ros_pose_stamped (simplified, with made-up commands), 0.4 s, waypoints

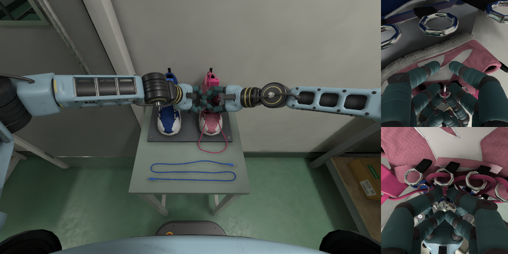R 545 -62 947, 41 76 -51, -79 2 -61, 2, tips 19 -8 131, 19 10 131, -19 6 130, -19 -6 130. L 564 -26 922, 47 -53 -70, 82 -4 58, 11, tips 19 14 131, 19 -14 131, -19 -14 131, -19 14 131. Base. Head 0 55. Camera 142 -1 1370, 56 0 -83, 0 -100 0
right_pose: {position: {x: 0.5447, y: -0.0618, z: 0.9474}, orientation: {x: -0.698, y: 0.517, z: 0.070, w: 0.491}}
right_gripper: {position: 0.0022}
right_thumb: {thumb_x: 0.0186, thumb_y: -0.0083, thumb_z: 0.1311}
right_index: {index_x: 0.0186, index_y: 0.0100, index_z: 0.1314}
right_middle: {middle_x: -0.0186, middle_y: 0.0063, middle_z: 0.1301}
right_ring: {ring_x: -0.0186, ring_y: -0.0057, ring_z: 0.1301}
left_pose: {position: {x: 0.5638, y: -0.0255, z: 0.9223}, orientation: {x: 0.719, y: 0.578, z: 0.020, w: 0.384}}
left_gripper: {position: 0.0112}
left_thumb: {thumb_x: 0.0188, thumb_y: 0.0137, thumb_z: 0.1310}
left_index: {index_x: 0.0186, index_y: -0.0137, index_z: 0.1313}
left_middle: {middle_x: -0.0186, middle_y: -0.0139, middle_z: 0.1311}
left_ring: {ring_x: -0.0186, ring_y: 0.0140, ring_z: 0.1311}
base: {forward: 0.0000, left: 0.0000, turn_left: 0.000}
head: {pan: 0.001, tilt: 0.959}

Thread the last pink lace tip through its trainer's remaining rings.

right_pose: {position: {x: 0.5447, y: -0.0618, z: 0.9473}, orientation: {x: -0.698, y: 0.517, z: 0.070, w: 0.491}}
right_gripper: {position: 0.0000}
right_thumb: {thumb_x: 0.0186, thumb_y: -0.0016, thumb_z: 0.1284}
right_index: {index_x: 0.0186, index_y: -0.0014, index_z: 0.1266}
right_middle: {middle_x: -0.0186, middle_y: -0.0016, middle_z: 0.1265}
right_ring: {ring_x: -0.0186, ring_y: 0.0023, ring_z: 0.1265}
left_pose: {position: {x: 0.5657, y: -0.0248, z: 0.9213}, orientation: {x: 0.723, y: 0.575, z: 0.021, w: 0.381}}
left_gripper: {position: 0.0000}
left_thumb: {thumb_x: 0.0188, thumb_y: 0.0066, thumb_z: 0.1311}
left_index: {index_x: 0.0186, index_y: -0.0065, index_z: 0.1313}
left_middle: {middle_x: -0.0186, middle_y: -0.0071, middle_z: 0.1311}
left_ring: {ring_x: -0.0186, ring_y: 0.0073, ring_z: 0.1312}
base: {forward: 0.0000, left: 0.0001, turn_left: 0.000}
